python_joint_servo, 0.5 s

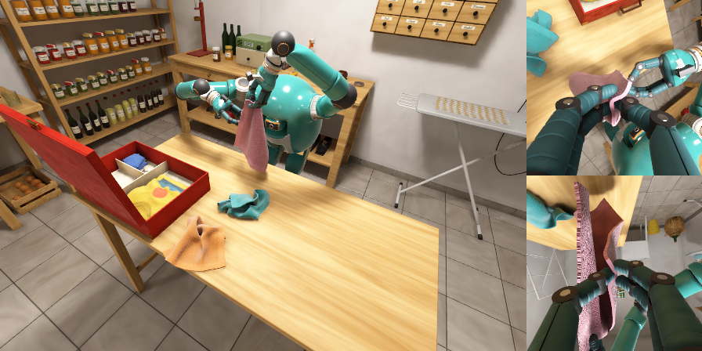R joints 100 71 -41 115 124 -51 -114, 459 4 220, 0 90 -44, -100 0 1, 0, tips 0 -8 147, 12 7 147, -12 9 148. L joints 148 62 -69 74 -52 101 -58, 510 88 344, 1 -42 -91, -46 -81 37, 0, tips 0 5 145, 12 -4 147, -12 -3 147. Torso joints 330. Base. Camera 1251 550 714, -68 -37 -63, -51 86 5
right.servo_j([1.748, 1.231, -0.713, 2.010, 2.158, -0.894, -1.997])
right.gripper.move(0.000)
right.move_thumb(0.000, -0.008, 0.147)
right.move_index(0.012, 0.007, 0.147)
right.move_middle(-0.012, 0.009, 0.148)
left.servo_j([2.581, 1.087, -1.213, 1.286, -0.907, 1.762, -1.019])
left.gripper.move(0.000)
left.move_thumb(0.000, 0.005, 0.145)
left.move_index(0.012, -0.004, 0.147)
left.move_middle(-0.012, -0.003, 0.147)
torso.move(0.330)
base.move(0.000, 0.000, 0.000)

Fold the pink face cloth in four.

right.servo_j([1.790, 1.229, -0.726, 1.975, 2.157, -0.962, -1.985])
right.move_thumb(0.000, 0.022, 0.128)
right.move_index(0.012, -0.017, 0.135)
right.move_middle(-0.012, -0.016, 0.135)
left.servo_j([2.619, 1.084, -1.283, 1.273, -0.895, 1.767, -0.867])
left.move_thumb(0.000, -0.021, 0.129)
left.move_index(0.012, 0.017, 0.135)
left.move_middle(-0.012, 0.018, 0.134)
